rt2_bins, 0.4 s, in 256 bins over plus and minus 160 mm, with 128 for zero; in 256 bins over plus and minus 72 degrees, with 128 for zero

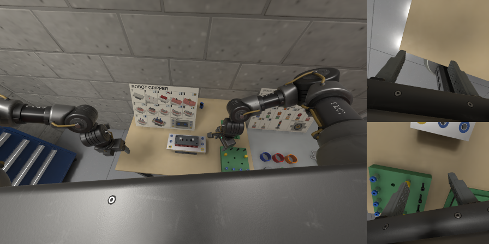R 364 -233 112, 1 0 -100, 96 27 1, 70. L 336 317 150, 0 0 -100, 0 -100 0, 76. Base. Camera 118 -4 794, 51 -3 -86, -6 -100 0

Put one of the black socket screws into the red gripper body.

0 123 100 116 127 128 135 93 128 128 128 128 128 128 79 128 128 128
